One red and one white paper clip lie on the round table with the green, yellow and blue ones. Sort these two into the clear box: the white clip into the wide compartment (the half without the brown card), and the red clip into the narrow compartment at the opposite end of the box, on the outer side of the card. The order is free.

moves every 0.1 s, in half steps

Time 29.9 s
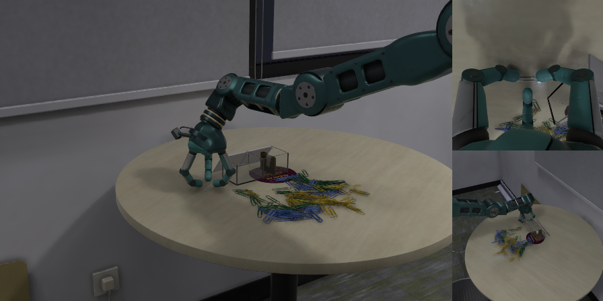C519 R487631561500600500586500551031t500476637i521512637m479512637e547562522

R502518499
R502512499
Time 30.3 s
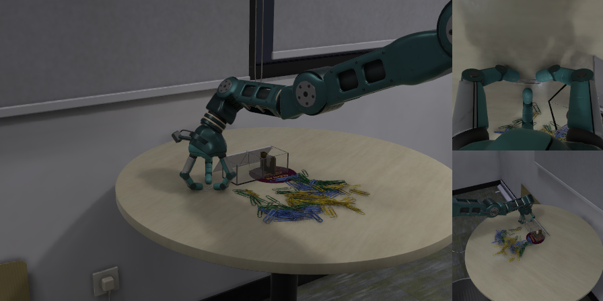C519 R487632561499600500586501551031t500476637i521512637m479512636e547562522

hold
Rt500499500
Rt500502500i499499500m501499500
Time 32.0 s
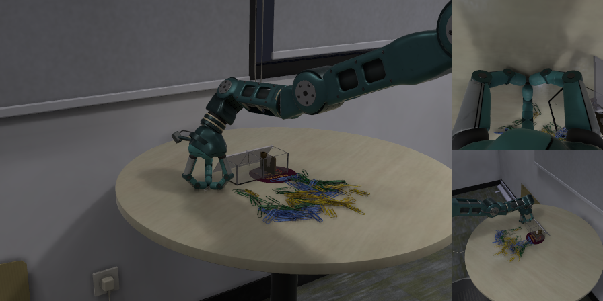C519 R487633561499600500586501551008t500488635i510506635m487507635e546562522

R500496500t500501499i497498498m505497498
R500488500
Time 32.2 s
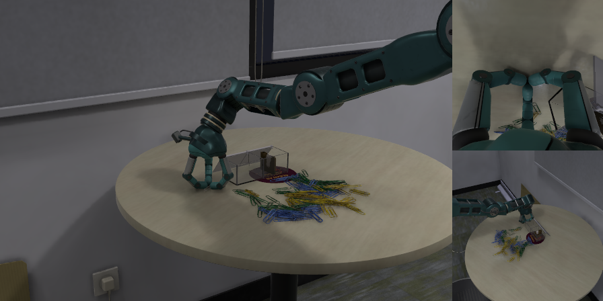C519 R487632561500600500586501551008t500488635i509505635m487507636e546562522

R500482500
R500480500
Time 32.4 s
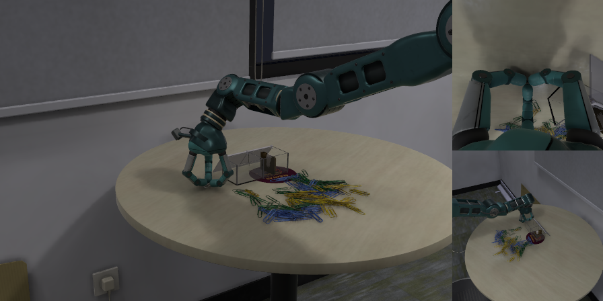C519 R487630561499600500586501551008t500488635i509505635m487507636e547563522

R500474500505500507500
R500466500512500514500
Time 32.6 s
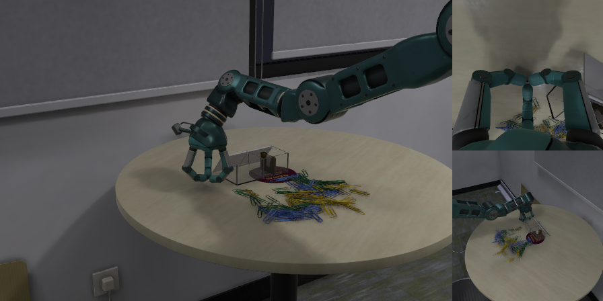C519 R487627561496600502586502551008t500488635i509505635m487507636e548566521

R503462498515500518500
R503454498518500522500
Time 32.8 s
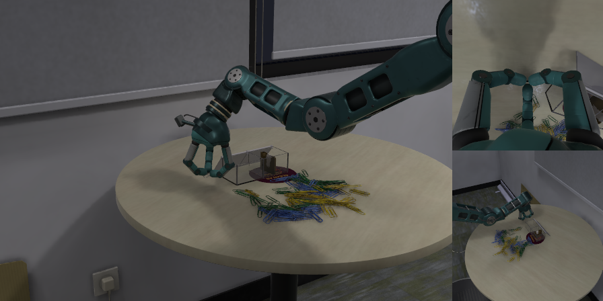C519 R487622561489599509586505551008t500488635i509505635m487507636e552574517

R503464498514500517500
R502484499507500507500
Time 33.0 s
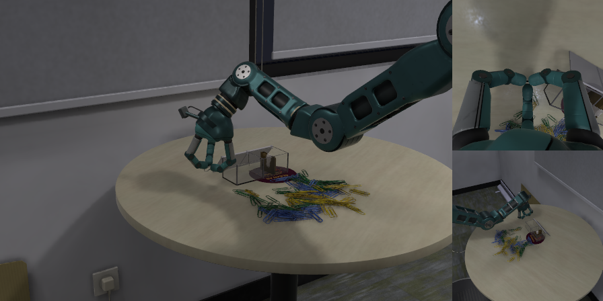C519 R488619561483598513586508551008t500488635i509505635m487507636e555579514

hold
hold
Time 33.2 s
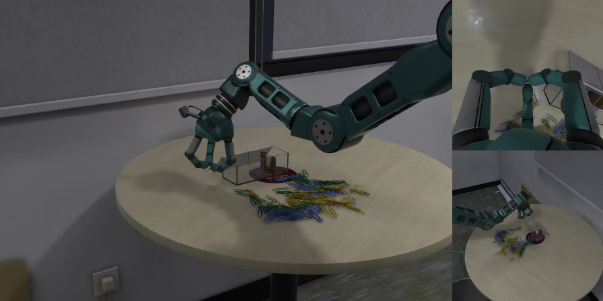C519 R487619561484598514586507551008t500488635i509505635m487507636e555579514

R501496502
R510478508498500497500
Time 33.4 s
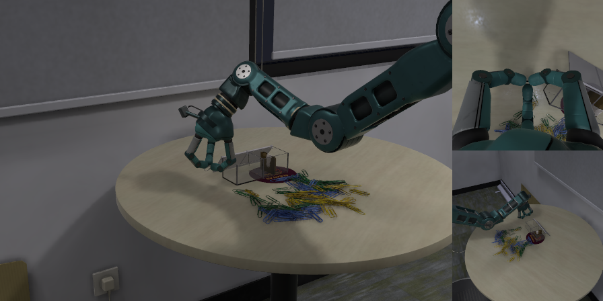C519 R488618561484598513586507551008t500488635i509505635m487507636e555579514

R524460520494498492500
R548456540491500487500
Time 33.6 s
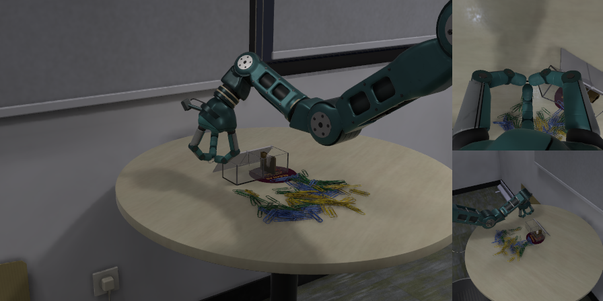C519 R491614564487599511585505552008t500488635i509505635m487507636e554576517

R568466555488502484500
R573488559487504485500
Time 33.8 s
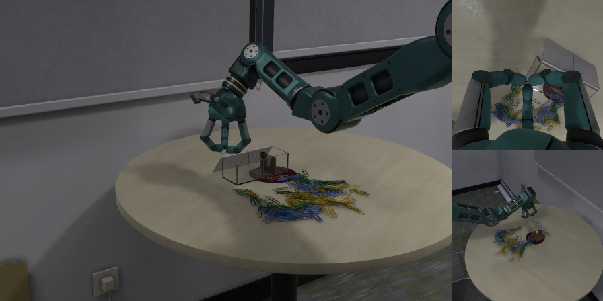C519 R499611570493600507586502551008t500488635i509505635m487507636e555572522

R565510550488504486500
R545526532490502490500
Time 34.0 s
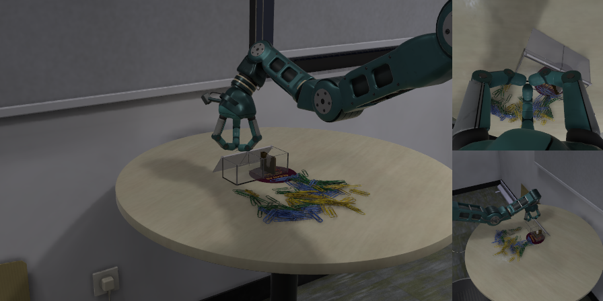C519 R506612575498600502587501549008t500488635i509505635m487507636e557567527

R525532519494498495500
R512528511498498497500
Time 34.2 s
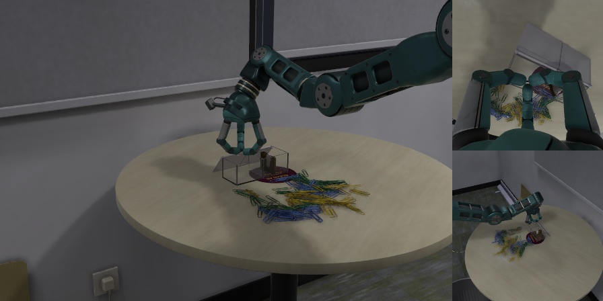C519 R508616576499600500587501550008t500488635i509505635m487507636e558565529

R503518505
R501510502
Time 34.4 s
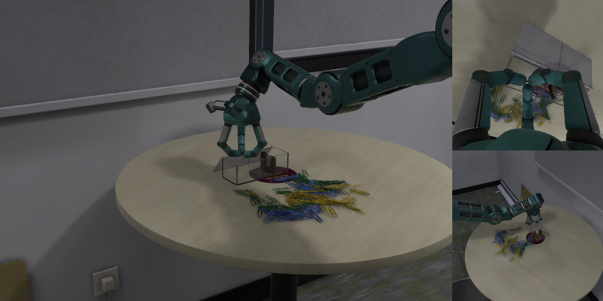C519 R508618577500600500587500550008t500488635i509505635m487507636e558564530

hold
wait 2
Rt500499500i499499499m504498498
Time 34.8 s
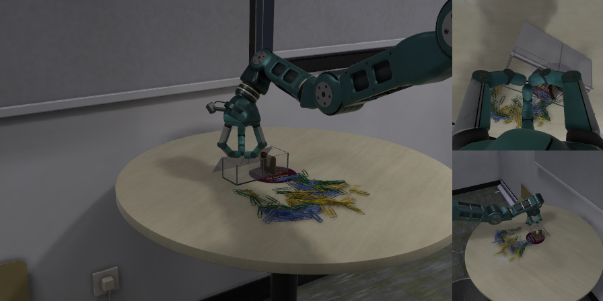C519 R509618577500600500587500550008t500488635i509505635m487507636e558564530

Rt500496501i503502500m500500499
Rt500491502i508504501m495503500
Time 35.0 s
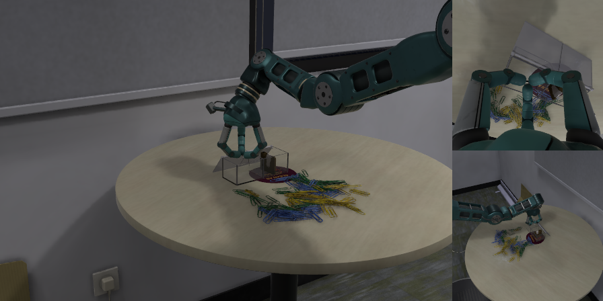C519 R509618577500600500587500550009t500487635i510506635m487507636e558564530

Rt500491502i509505501m494504500
hold
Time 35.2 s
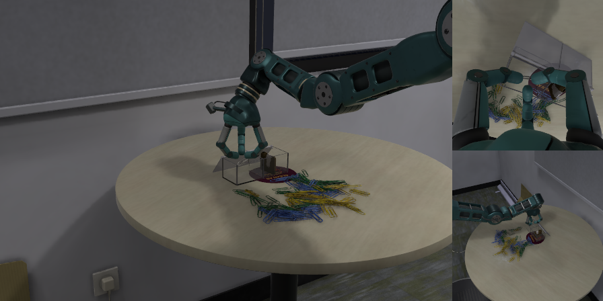C519 R508618577500600500587500550020t500481636i515509636m484509636e558564530

Ri504502501
Rt500499500
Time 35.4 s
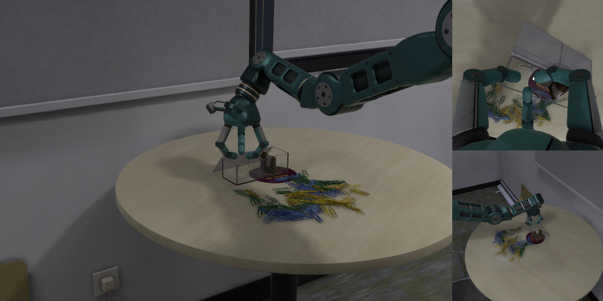C519 R508618577500600500587500550026t500478637i519511636m481511636e558564530

hold
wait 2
R502476496501502502500t500495500i505503500m495503500
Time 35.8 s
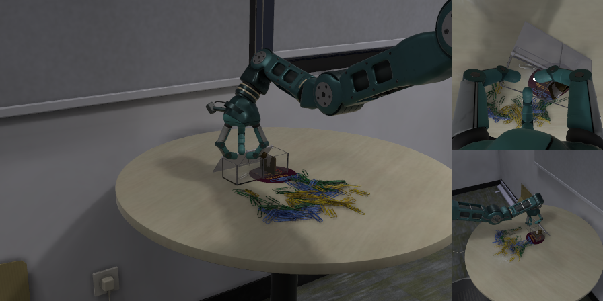C519 R508618577500600500587500550027t500478637i519511636m481511636e558564530

R508452490502504503500t500489501i509505501m491505501
R516442481507510507500t500487506i513508508m486508508
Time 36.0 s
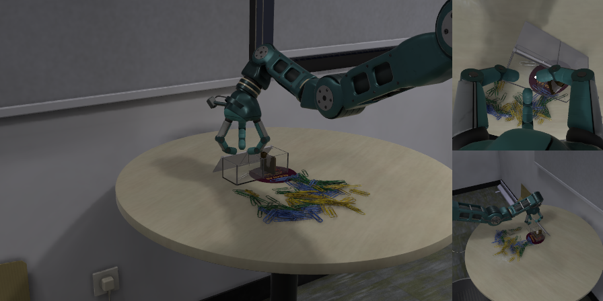C519 R509613576499600501587500549036t500473637i523513637m477513636e559567528

R522440475511516509500t500483515i512507513m485509515
R527438466514518512500t500483514i515509513m488507512
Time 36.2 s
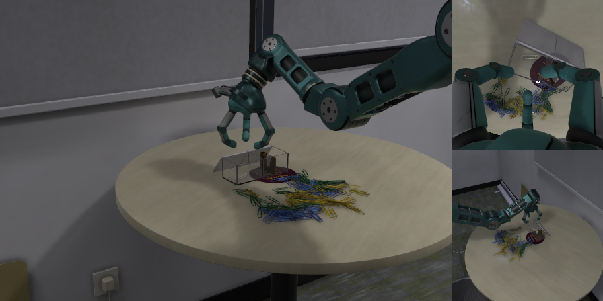C519 R511606573495600506590502544057t500464644i531518644m468519644e562573525

R535436456515520514500t500486508i512507508m488507508
R544436447514524517500
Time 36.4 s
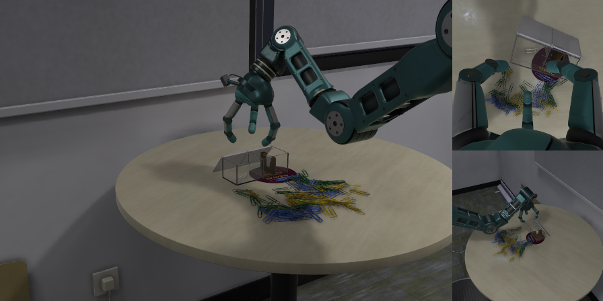C519 R515599569490599512593504537076t500453652i540523651m461523651e565580521

R547436442514524520500
R546436441514524520500t500499500
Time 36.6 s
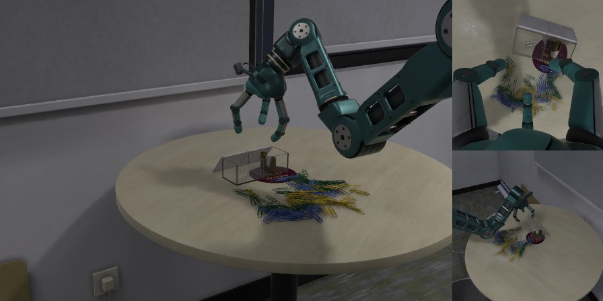C519 R520592563484597519595510529083t500450652i543525652m457525652e568585517

R539444451509520513500t500499500
R529456465503514508500
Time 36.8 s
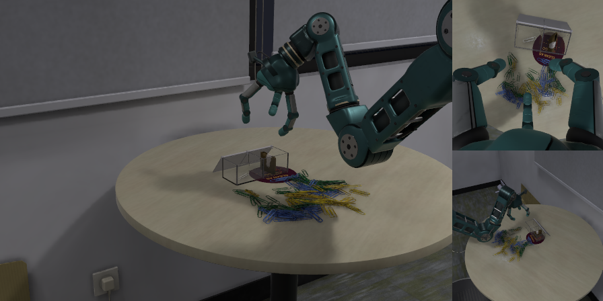C519 R524586558480595525597514522084t500449652i543525652m456525652e570588515

R513476484
hold
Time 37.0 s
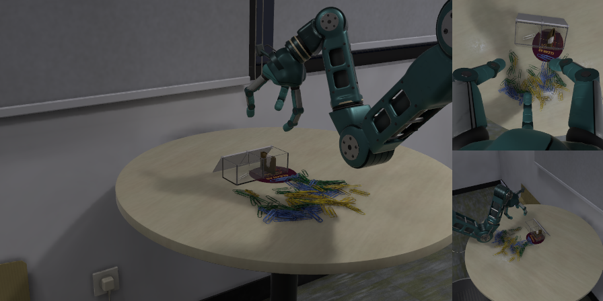C519 R526583555480595526597516519084t500449652i543525652m456525652e571588515

hold
R500500500
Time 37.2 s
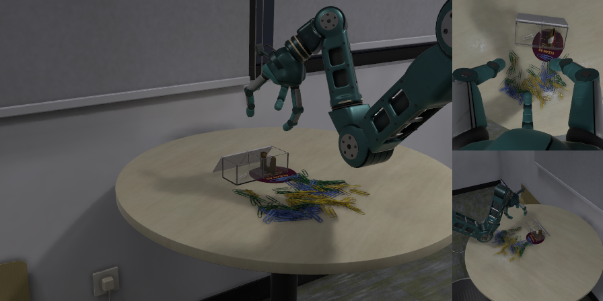C519 R526583555480595525597516519084t500449652i543525652m456525652e570588515

hold
hold
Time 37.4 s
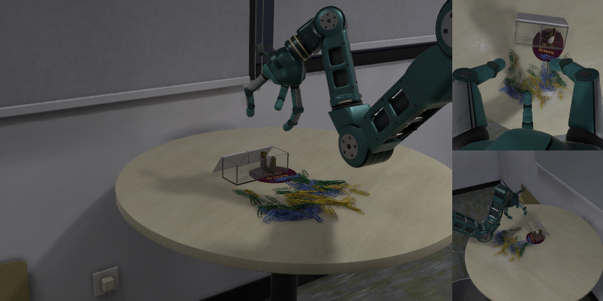C519 R526583555480595525597515519084t500449652i543525652m456525652e570588515

hold
hold
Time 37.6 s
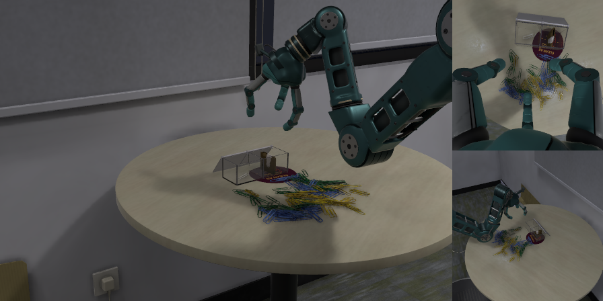C519 R526583555480595525597515519084t500449652i543525652m456525652e570588515

hold
hold
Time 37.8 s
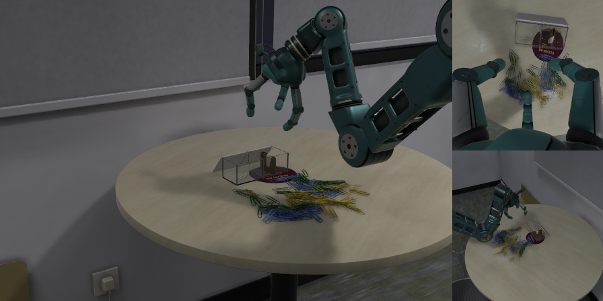C519 R526583555480595525597515519084t500449652i543525652m456525652e570588515

hold
hold
